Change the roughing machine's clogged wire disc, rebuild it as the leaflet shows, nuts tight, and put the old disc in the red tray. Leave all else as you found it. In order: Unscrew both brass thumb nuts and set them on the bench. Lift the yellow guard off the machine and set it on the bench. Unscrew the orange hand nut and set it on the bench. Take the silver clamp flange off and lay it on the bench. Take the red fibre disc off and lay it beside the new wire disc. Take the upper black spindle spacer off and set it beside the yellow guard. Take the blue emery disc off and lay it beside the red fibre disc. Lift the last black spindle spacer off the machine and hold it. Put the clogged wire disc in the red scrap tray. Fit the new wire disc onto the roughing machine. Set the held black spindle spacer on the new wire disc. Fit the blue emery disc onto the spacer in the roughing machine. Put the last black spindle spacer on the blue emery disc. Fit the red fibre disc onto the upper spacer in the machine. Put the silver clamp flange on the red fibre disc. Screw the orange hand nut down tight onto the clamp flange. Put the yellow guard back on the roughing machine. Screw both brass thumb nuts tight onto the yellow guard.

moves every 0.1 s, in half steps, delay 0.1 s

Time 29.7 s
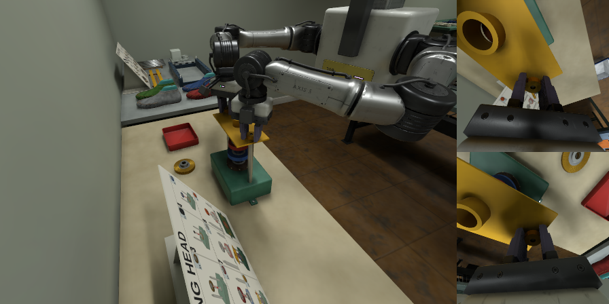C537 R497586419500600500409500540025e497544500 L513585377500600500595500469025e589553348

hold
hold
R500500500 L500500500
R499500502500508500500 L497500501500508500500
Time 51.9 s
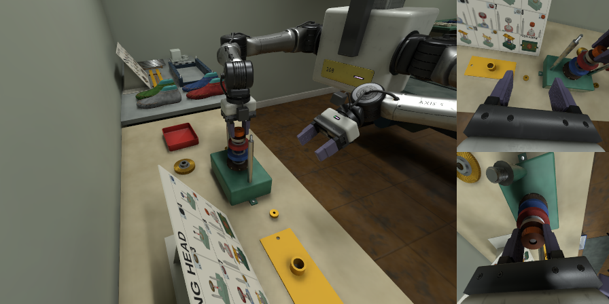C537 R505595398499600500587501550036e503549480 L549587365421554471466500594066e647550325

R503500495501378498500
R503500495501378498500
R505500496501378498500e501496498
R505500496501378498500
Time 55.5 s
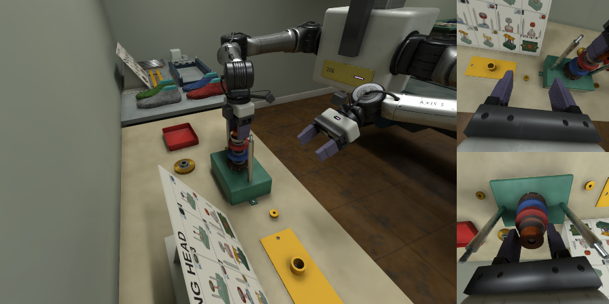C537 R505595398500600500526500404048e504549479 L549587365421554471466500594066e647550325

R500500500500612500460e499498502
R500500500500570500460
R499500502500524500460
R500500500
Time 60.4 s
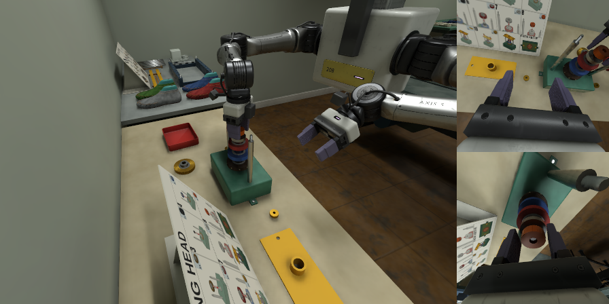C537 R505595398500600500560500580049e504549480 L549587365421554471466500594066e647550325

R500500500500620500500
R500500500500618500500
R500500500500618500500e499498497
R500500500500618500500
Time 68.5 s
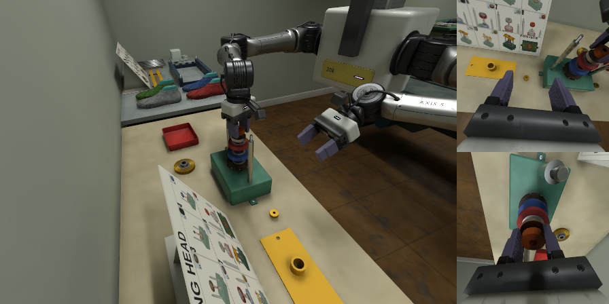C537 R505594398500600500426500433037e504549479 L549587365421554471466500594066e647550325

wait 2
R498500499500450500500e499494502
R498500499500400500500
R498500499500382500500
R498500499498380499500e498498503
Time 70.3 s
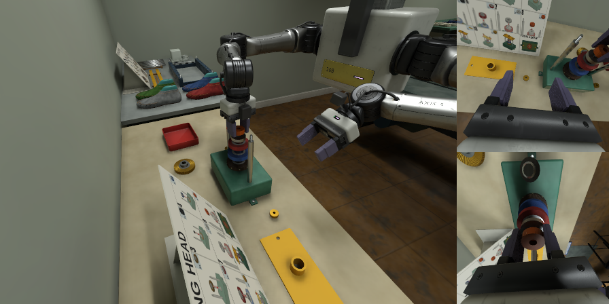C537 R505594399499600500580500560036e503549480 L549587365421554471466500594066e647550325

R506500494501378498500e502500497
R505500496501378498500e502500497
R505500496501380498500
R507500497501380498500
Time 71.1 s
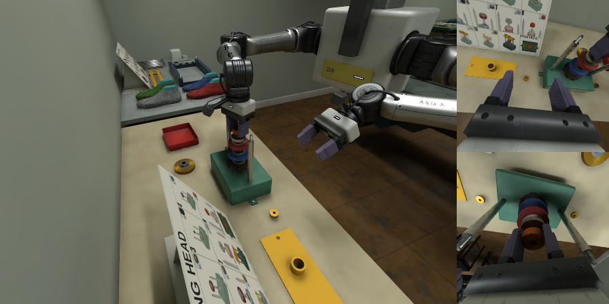C537 R505593398500600500417500556036e504548479 L549587365421554471466500594066e647550325

R503494499500430500500e500492500
hold
hold
hold
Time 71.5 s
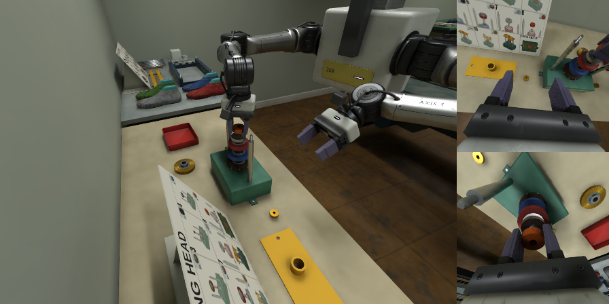C537 R505592398499600500401499517036e504547479 L549587365421554471466500594066e647550325

R502478501
R506460506 L498500503
R517470527501506498500 L482502517e466492503
R529500553501512498500 L465502535e439494505
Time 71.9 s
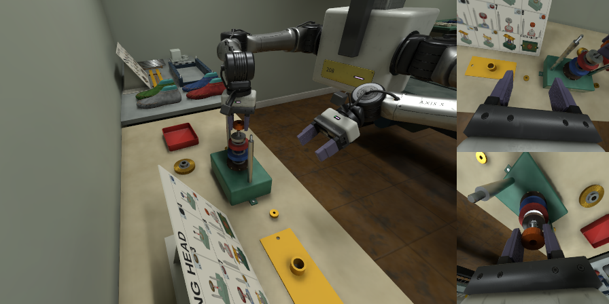C537 R506587399500600500402500518036e503545482 L549587365421554471466500594066e644549325

R540526581500518500500 L451504550
R550544598500522500500 L446506558
R551554604501524498500 L439506561
R550560603501524498500e483526586 L434504563
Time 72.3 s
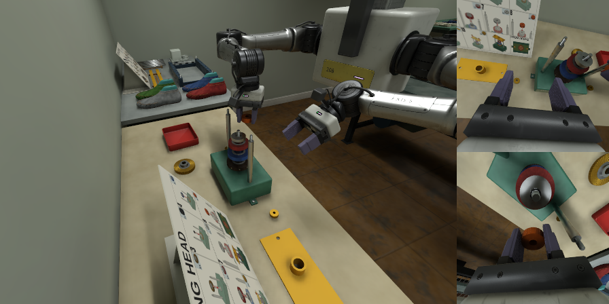C537 R515593417499600500405499532036e497550499 L538588376421554471466500594066e624551329

R541568602500524500500 L431504563
R534574602501524498500 L431506563
R523580601501524498500 L432508562
R508586591500524500500 L432510554
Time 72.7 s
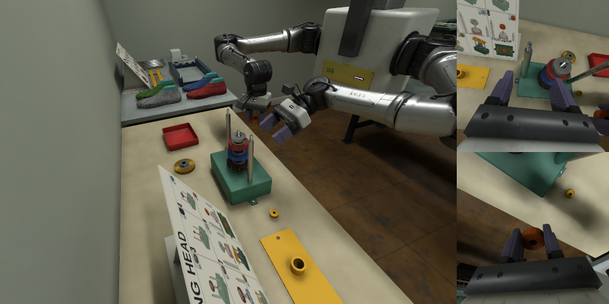C537 R523606436500600500411500546036e496555513 L525589388421554471466500594066e608552335

R482594571500522500500 L436510540
R459598548501522498500 L444510527
R444600520500522500500 L452512513
R443594498499520502500 L457514505
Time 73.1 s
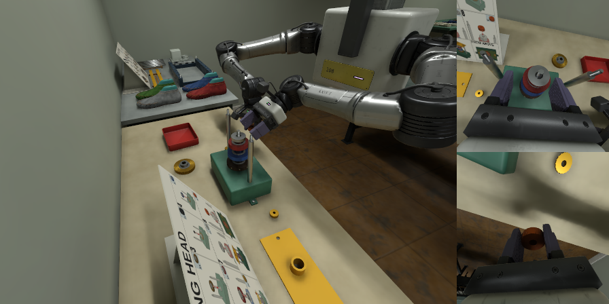C537 R520627452500600500421500561036e498566529 L511592397421554471466500594066e593554344

R463576492499514502500 L464514497
R487554494500506500520 L472512492500500500460
R498528499500502500500 L485508493500500500460
L497502498500500500460
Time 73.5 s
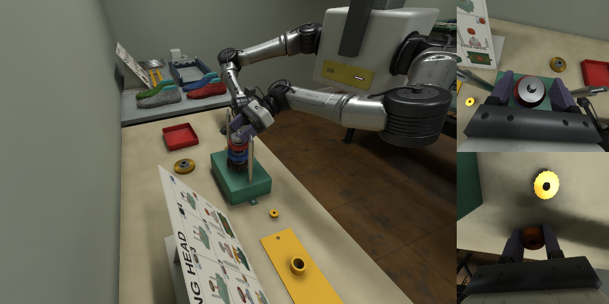C537 R512643452500600500428500569036e499574529 L503594397421554471466500594066e589556348

L500500500500500500460
L500498500500500500460
L500498500500500500490
L500500500500500500490
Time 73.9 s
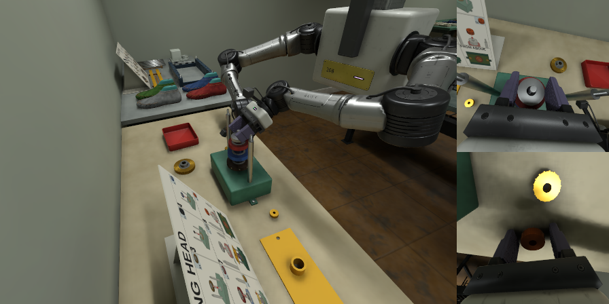C537 R512645452500600500428500569056e500574529 L502595397421554471465500594047e589556348

L500500500500500500490
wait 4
R499474497498500503500 L500466500e503476495
R500448493493500507496 L500434500e504456493
R500432477484502514500 L507428497e505450491
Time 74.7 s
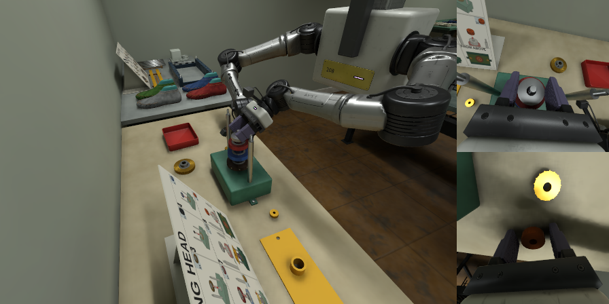C537 R512642452499600500428500569056e499573529 L502592397421554471466500594047e589555348

R502428462479502520500 L516444493500498500500
R504426447475502525500 L542480486500496500500
R506424433472502527500 L565516474500494500500
R505426423471502529500 L578554463500492500500
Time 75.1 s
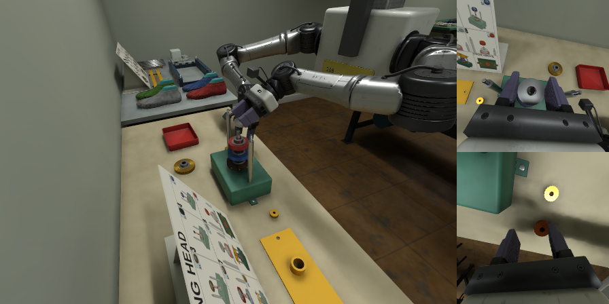C537 R512627444485598485429500570052e498568528 L506581396422554470464500593047e592547345

R504426420470502531500 L582574458500492500500
R501428418469502532500e495480443 L576588455500492500500
R499432417470502531500 L570592454500490500500
R495436412470502531500 L562596451500490500500
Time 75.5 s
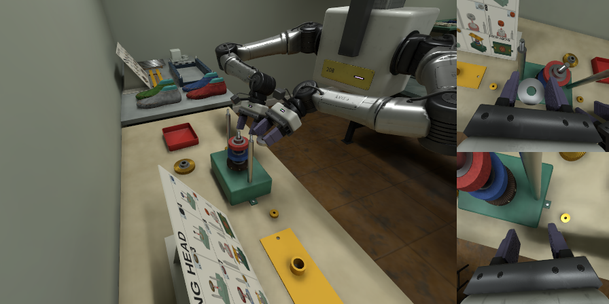C537 R513611427463586464430500571052e497564518 L524596387423554465459500591047e605556337

R489442411470502531500 L557598448500490500500
R483454417473502528500 L551600447500492500500
R478470428478502524500 L547602446500492500500e553544490
R473486441481502519500 L536600449500492500500
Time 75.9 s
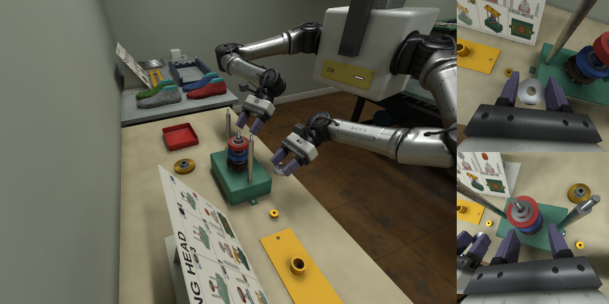C537 R510597406444564447431500573052e498563501 L537620374426554460452500588047e621570332

R470498453486502515500 L526594457500492500500
R470508465 L515576476
R474512477498500503460 L505554491500498500519
R485508486500500500460 L499528497
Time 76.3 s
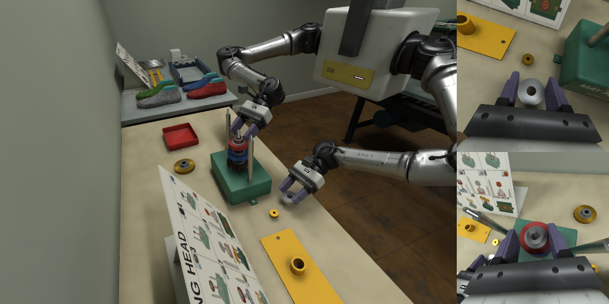C537 R504597396438554443432500574052e499565497 L543639367428554456448500585047e625578333

R495504497500500500460 L500508500
R500500500
hold
R500500500500500500460
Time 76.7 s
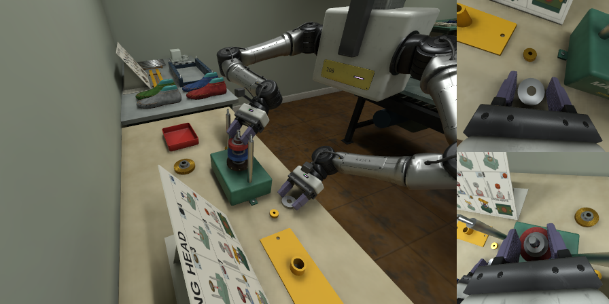C537 R503598396438554443432500573040e499565497 L543641367428554456448500585063e625579333

R498500499500500500465
R501500498
hold
hold
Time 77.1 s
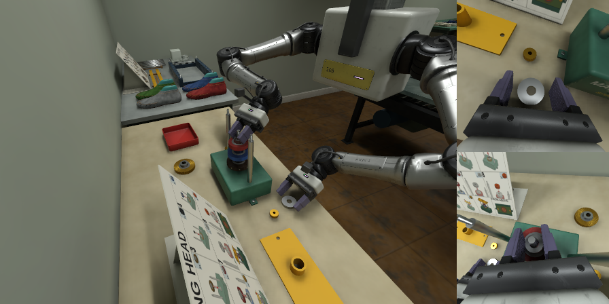C537 R503598396438554443432499574031e499565497 L542641367428554456448500585066e625579333

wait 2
R501462498
R501426498 L502496501
R502410501 L509478508
R506418509498502499500 L518458516500502500482
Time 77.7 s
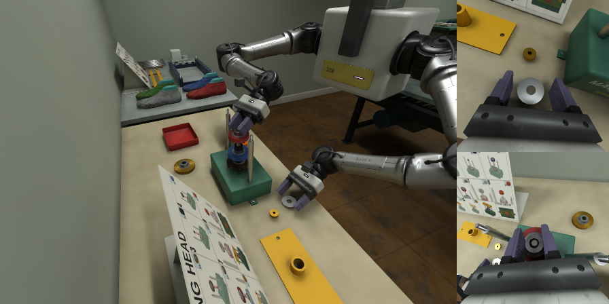C537 R503588396438554443432499573031e499560497 L543640367428554456448500585066e625579333

R523448540500508500500 L514444527500504500500
R537482574500512500500 L500438535500506500500e483470497
R534512602500516500500 L481434547500508500500
R520536617500518500500 L466434552500508500500
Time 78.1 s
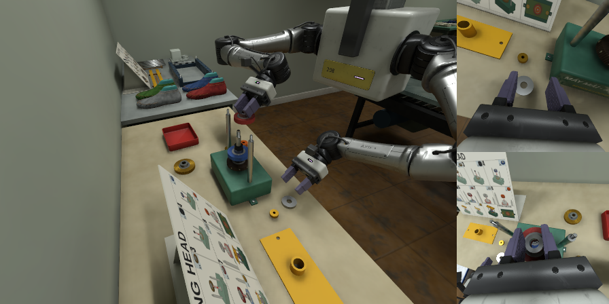C537 R509580410434554448438500579031e497555504 L543625375426554459452500588048e623572332

R497560616500520500500 L453436554500508500500
R471576604500520500500 L443440554500508500500
R444586585502520501500 L434444554500508500500
R425590565502520501500 L430450553500508500500
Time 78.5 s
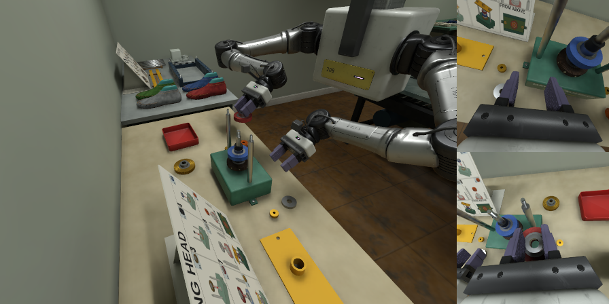C537 R506593430428554456448500586031e496561517 L534614385424554463456500590048e613569335

R413592543500520500500 L425456550500510500500
R407592530500520500500 L424460545500510500500
R402590518500518500500e508526514 L427468535500508500500
R403588509500518500500 L433480525500506500500
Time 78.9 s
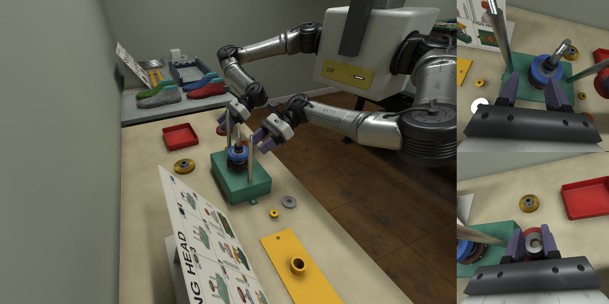C537 R484615439421554469463500593031e499571530 L515604396422554469463500593048e596563344

R411592500500518500500 L442492514500506500500e468486522
R426592495500518500500 L452500501
R456576495500512500500 L462508493
R485556498498504499522 L469512490502500501460
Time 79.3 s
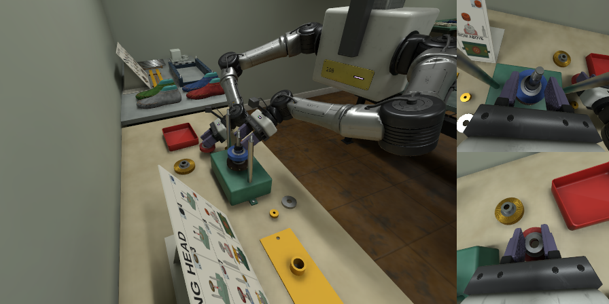C537 R468632439418554479474499597031e500577526 L505603398421554471466500594048e591561348

R498530499 L482510496500500500460
R501510498500500500500 L496502500500500500460
hold
L501500498500500500462
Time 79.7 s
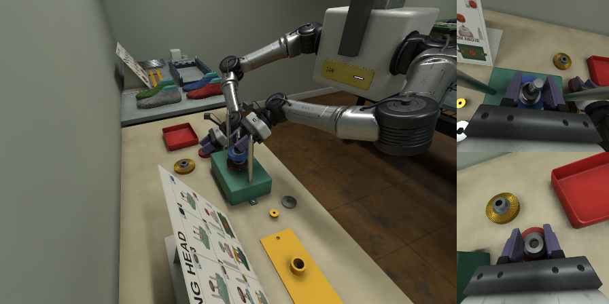C537 R467638439418554479475500597047e501581524 L502605397421554471465500594029e589562349

hold
hold
hold
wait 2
R515482502 L500464500
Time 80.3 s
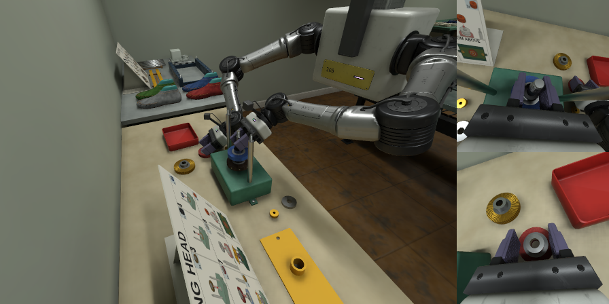C537 R467638439418554479475500597053e501581524 L502605397421554471465500594027e589562349

R530464504500498500500 L500426500
R547454500500492500500 L500402500
R560456497500488500500 L504402498
R573456491500484500500 L521430489
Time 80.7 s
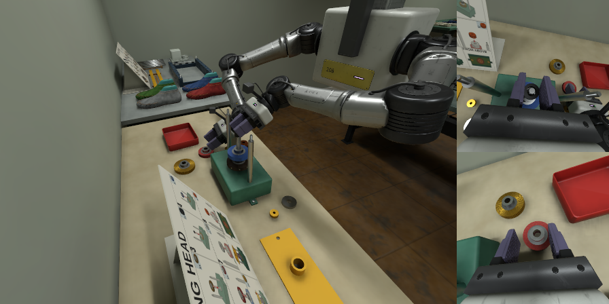C537 R477629439420554475470500595053e501578527 L502586397421554471465500594027e590551347

R582456484500482500500e495484497 L542468474500498500500
R586456478500482500500e493484484 L569506453500494500500
R584456469500482500500 L588536436500492500500
R582456461501482498500 L594556426500492500500
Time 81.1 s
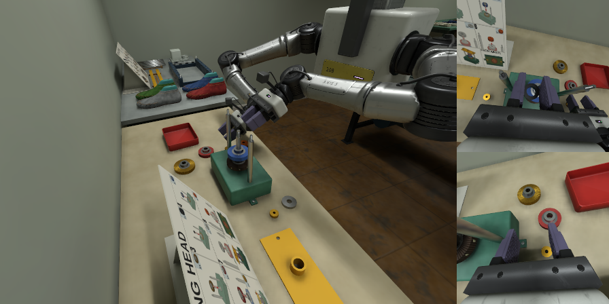C537 R495619435424554464457500590053e499575525 L516585388422554468462500593027e602551338

R577454451501482498500 L589568423500492500500
R564454438500482500500 L580576422500492500500e597536461
R549456427500480500500 L573580423500492500500e593534470
R528462416500480500500 L566586423500492500500e589534477
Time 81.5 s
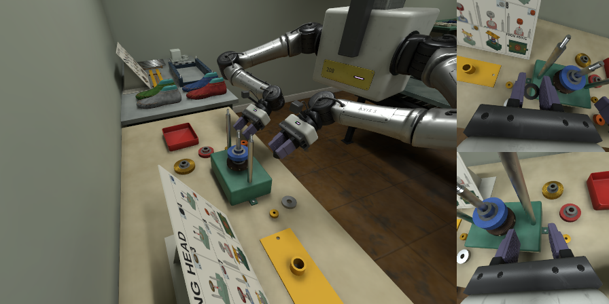C537 R509611424429554455447500585053e499574516 L532599373424554464458500591027e618557331

R511472413500482500500 L561590423500492500500
R494482417500484500500 L556594424500492500500
R484492427500486500500 L550598425500492500500
R473502441500488500500 L540600431500492500500
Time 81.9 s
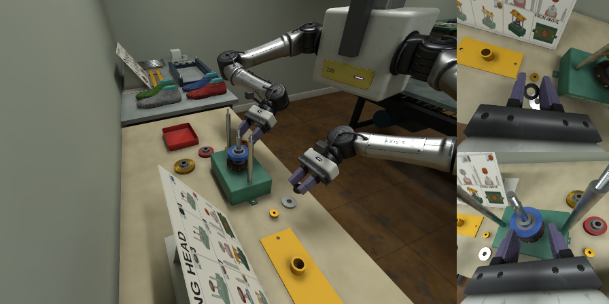C537 R510605404436554446435500576053e500569500 L546622354426554459451500587027e641566327

R467508454500490500500 L531598442500492500500
R469512467 L517582464
R474514477497498501460 L507558485500498500521
R486510489497500501460 L501530498
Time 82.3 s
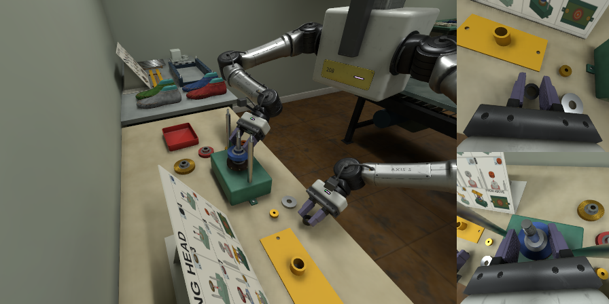C537 R504607396438554443432500573053e500569497 L551638346428554457448500586027e645573328

R495504497500500500460
L500500500
hold
R500500500500500500460
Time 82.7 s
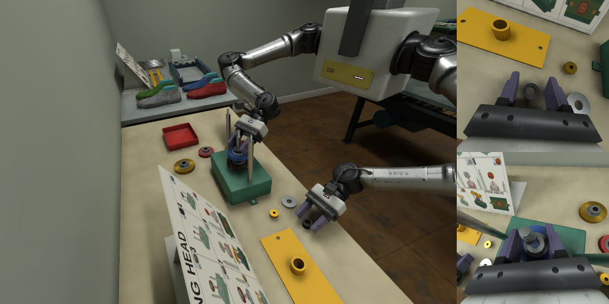C537 R503608395439554443432500573035e500570497 L551641345428554456448500585048e644575328

R499500502500500500465
hold
hold
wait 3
R500460500 L507482507
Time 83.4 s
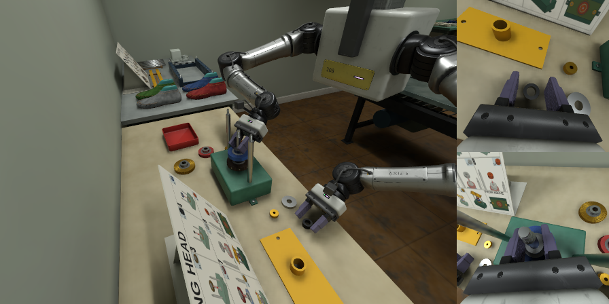C537 R502608396438554443432500573031e500570497 L551641345428554456448500585048e644575328

R500418500 L516464517
R501386498 L509456527500502500500e503478495
R499374502 L496454537500504500500
R492378516500502500500 L481452550500506500500
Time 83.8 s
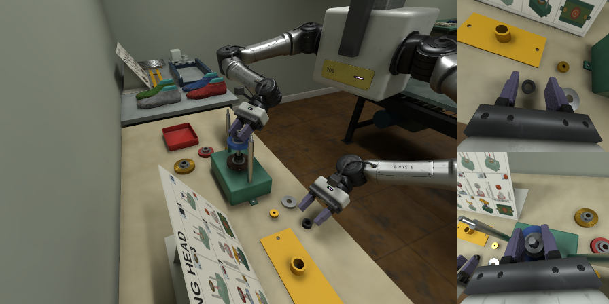C537 R503593396439554443432500573031e499561497 L553634349428554457449500586048e646572328

R479396539500504500500 L474454559500506500500
R461422572500506500500 L463456569500506500500
R447448602500508500500 L454458572500506500500
R443484620500508500500 L448464574500506500500e417496517
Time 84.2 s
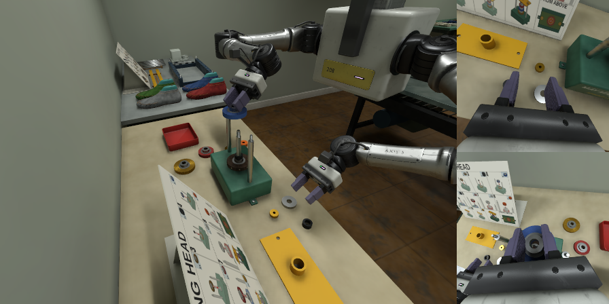C537 R497569407437554445434500575031e496547512 L546623363426554460453500588048e634570329

R446516624500506500500 L447468575500506500500
R453548616500506500500 L445470572500508500500
R459572606500508500500e520534613 L443472571500508500500
R468590595499508502500e525538597 L441474570500506500500
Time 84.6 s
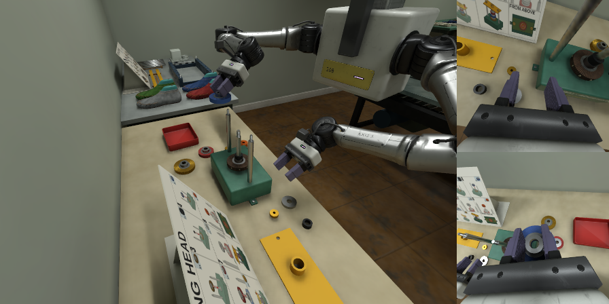C537 R485575433434554448438500579031e498552539 L534616379424554465458500591048e616569334

R474602585500506500500 L438478567500506500500
R480614575500506500500 L434484563500508500500
R485620566500508500500 L430488558500508500500
R491626558500508500500 L433496541500506500500
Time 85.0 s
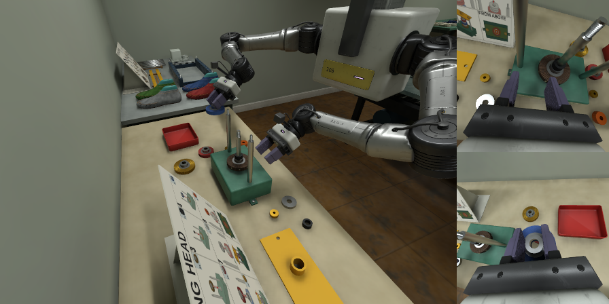C537 R480595449432554451442500581031e502559552 L522612392422554468462500592048e603569341

R494626548500508500500 L439502524500504500500
R499626539500506500500 L447508510500504500500
R503620530501506498500e513548498 L453512500
R501594517e508538491 L462514493
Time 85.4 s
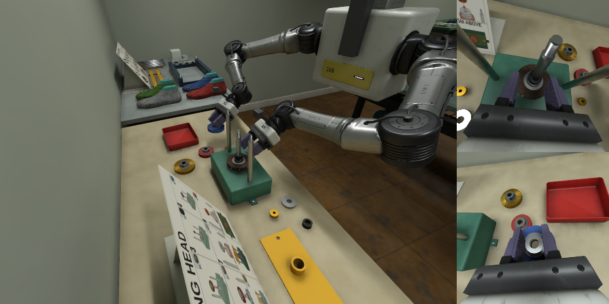C537 R479626461429554455447500585031e508574558 L507613398421554471465500594048e592570349

R500564507500502500521e505528489 L470512491500502500460
R499532502 L483506494500502500460
R500510500 L495502497500500500460
L500500500
